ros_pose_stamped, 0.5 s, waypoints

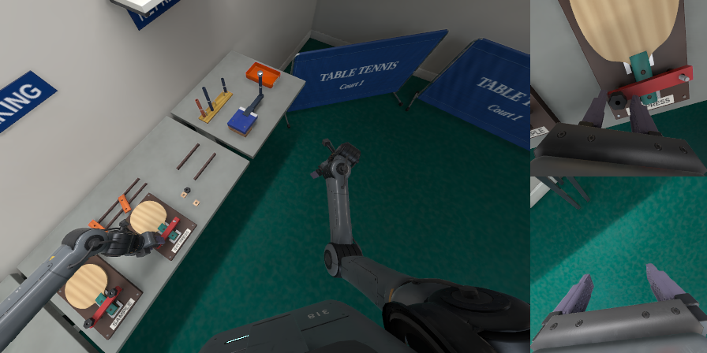R 472 -355 95, 17 9 -98, 37 -93 -2, 94. L 332 432 68, 0 0 -100, 25 -97 0, 42. Base. Camera 214 -14 864, 35 -9 -93, -24 -97 0
right_pose: {position: {x: 0.4725, y: -0.3553, z: 0.0951}, orientation: {x: -0.978, y: -0.185, z: -0.090, w: 0.029}}
right_gripper: {position: 0.0940}
left_pose: {position: {x: 0.3318, y: 0.4315, z: 0.0683}, orientation: {x: -0.992, y: -0.125, z: 0.000, w: 0.001}}
left_gripper: {position: 0.0420}
base: {forward: 0.0000, left: 0.0000, turn_left: 0.000}

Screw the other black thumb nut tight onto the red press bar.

right_pose: {position: {x: 0.4725, y: -0.3553, z: 0.0952}, orientation: {x: -0.978, y: -0.185, z: -0.090, w: 0.029}}
left_pose: {position: {x: 0.3355, y: 0.4295, z: 0.0817}, orientation: {x: -0.991, y: -0.137, z: 0.000, w: 0.001}}
left_gripper: {position: 0.0470}
base: {forward: -0.0001, left: 0.0001, turn_left: 0.000}
